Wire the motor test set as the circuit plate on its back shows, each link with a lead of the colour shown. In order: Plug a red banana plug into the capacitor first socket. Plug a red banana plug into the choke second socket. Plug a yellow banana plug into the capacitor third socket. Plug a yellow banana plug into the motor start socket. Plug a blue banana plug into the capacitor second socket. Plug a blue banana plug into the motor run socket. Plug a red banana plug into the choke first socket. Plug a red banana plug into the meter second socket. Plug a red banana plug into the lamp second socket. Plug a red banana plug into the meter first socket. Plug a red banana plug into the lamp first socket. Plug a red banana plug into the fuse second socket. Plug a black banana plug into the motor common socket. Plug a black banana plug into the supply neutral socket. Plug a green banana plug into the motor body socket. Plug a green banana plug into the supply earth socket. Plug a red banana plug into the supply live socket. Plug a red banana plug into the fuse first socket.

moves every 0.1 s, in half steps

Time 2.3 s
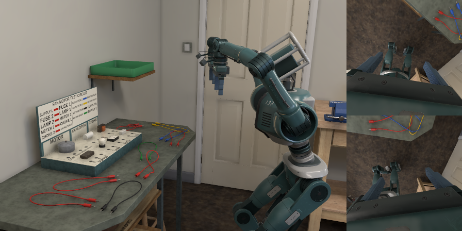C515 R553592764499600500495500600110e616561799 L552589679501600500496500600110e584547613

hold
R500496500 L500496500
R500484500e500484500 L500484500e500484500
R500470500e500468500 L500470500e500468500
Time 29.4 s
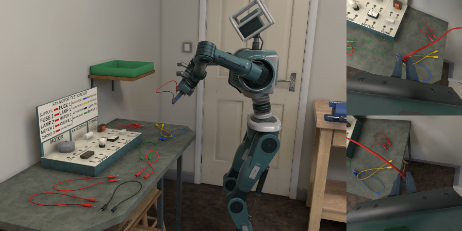C515 R504619839443582495492500600011e594575890 L499618745437577512520500598011e534540672

B500503499
B501505498
B502508497
B502510496
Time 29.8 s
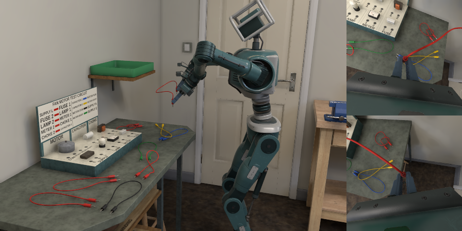C515 R504619837443582496492500600011e594575888 L498618744437577513520500598011e533540671

B502511495
B503513494
B504516493
B504518493
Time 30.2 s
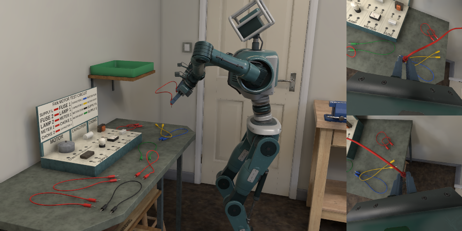C515 R504619834443582497494500600011e595575883 L496618740438577514522500598011e530540667

B504520492
L500500500500500502500 B504521491
L500500500 B505523490
B505524490
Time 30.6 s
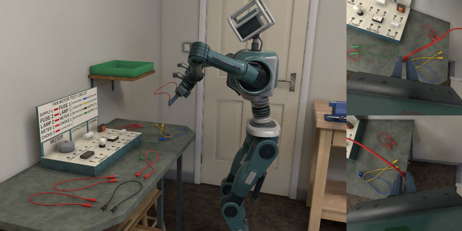C515 R504619828443582498497500600011e595575875 L493618734437576516525500597011e526540660

B506526489
B506528488
B507530487
B507532487
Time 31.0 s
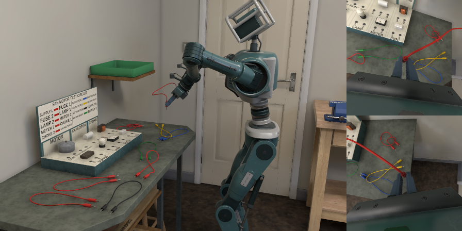C515 R503618820443582500500500600011e596575864 L489618727438576518528500596011e519540652

B507533486
B507534486
B508535485
B508537485
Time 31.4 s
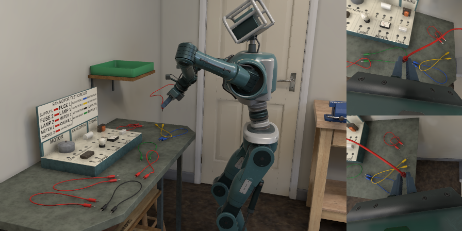C515 R502618810443582503505500600011e597575851 L484618718439576521532500595011e511540642

B508537484
B508538484
B509539484
B509539484
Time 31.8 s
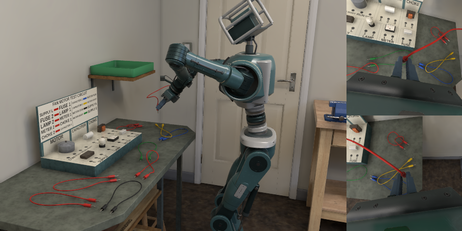C515 R500618800443582505509500600011e597575836 L478618708440576523536500593011e501540631

B509541483
B509541482
B509541482
B510541482
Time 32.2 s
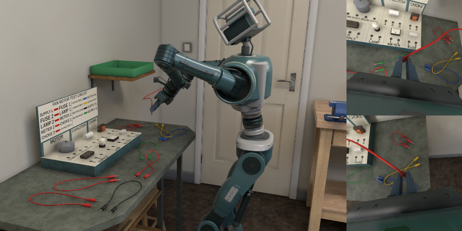C515 R497618789443582508514500599011e596575820 L471618698441576527541500591011e490540620

R500500500 B510541483
B509542483
B509542482
B509542482
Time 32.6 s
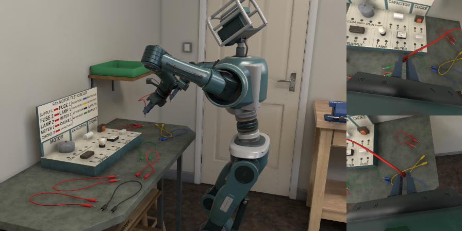C515 R494618777444582511520500598011e594575803 L463618689443576530546500589011e478540610

B510542482
B509542483
B509541483
B509540483
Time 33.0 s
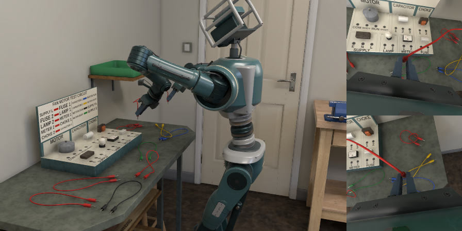C515 R490618766444582514524500597011e592575787 L455618680444576532550500586011e466540600

B509539483
B509539484
B508538484
B508538484
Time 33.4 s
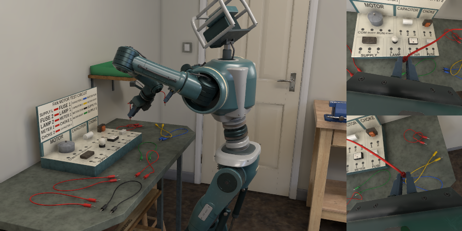C515 R486618756445582517529500596011e588575772 L446618671446576535554500584011e454540591

B508536485
B508535485
B507534486
B507532486
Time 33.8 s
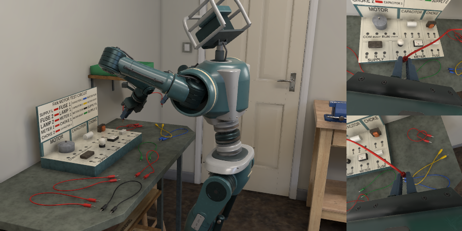C515 R482618748446582519533500594011e585575759 L439618664447576537558500581011e443540584

B507531487
B507530488
B506528489
B505526489
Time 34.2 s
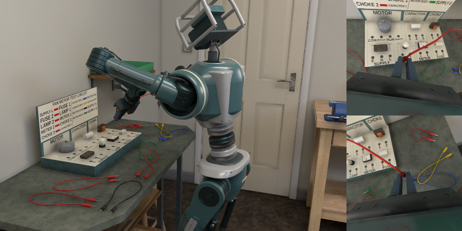C515 R478618740447582521536500593011e581575748 L432618659449576539561500579011e433540578

B505524489
B505523490
B505521491
B504519492
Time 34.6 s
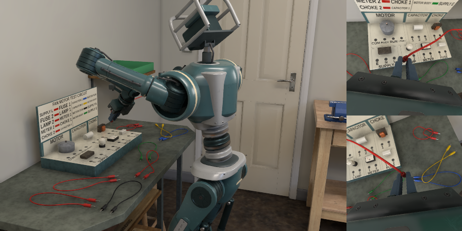C515 R476618736447582522539500592011e579575739 L428618655450576540563500578011e425540574

B504517493
B503515494
B503513495
B502511495
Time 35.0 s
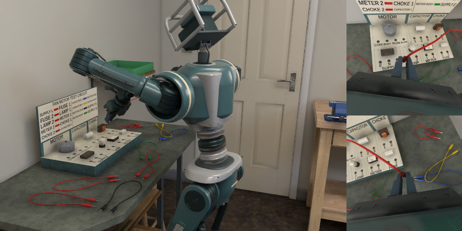C515 R474618731448582523541500591011e577575733 L424618652451576541564500576011e420540571

B502508496
B501506497
B501505498
hold
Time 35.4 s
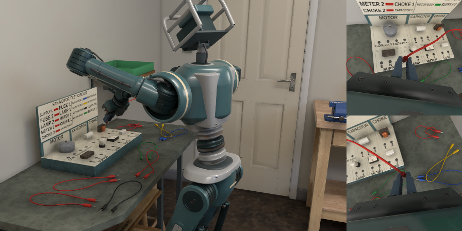C515 R473618730448582524541500591011e576575731 L422618651451576542565500576011e418540570

hold
hold
hold
hold
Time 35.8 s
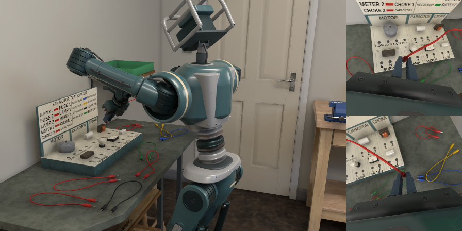C515 R473618730448582524541500591011e576575731 L422618651451576542565500576011e417540570

hold
R486500501 L492500508500498500500
R467500501500502500500 L482500520500496500500
R437498504500506500500 L464502539500494500500
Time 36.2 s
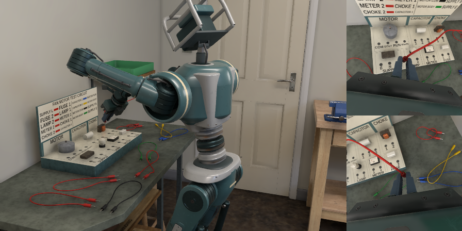C515 R470618730448582524542500591011e572577731 L420618653450576541564500577011e417541571

R413498505500508500500 L450502554500492498500
R395496507500510500500 L441502566500490498500e506510548
R389496508502510500500 L440502571500488500500e511508557
R388496510502510500500 L441500577500488502500
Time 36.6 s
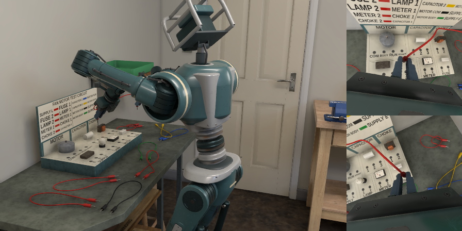C515 R446618732450582528548500587011e549583734 L407619668447577536557500582011e419543581

R390498514500510500500 L443500576502490500500
R391498518500510502500e393502479 L447504575502490500500
R394500519502510502500e398494473 L454508572502490500500
R400506522502510502500 L465518563500490502500
